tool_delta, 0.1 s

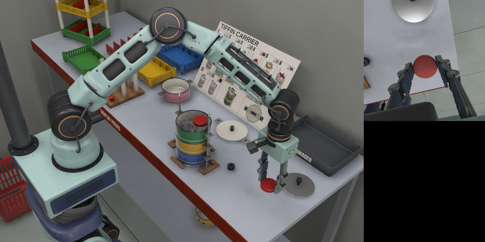R 261 900 831, 2 100 1, 62 0 -78, 49. Base. Camera 1011, 0 63 78, 100 0 0

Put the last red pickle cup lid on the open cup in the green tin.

R493462467501499500490 B500500500
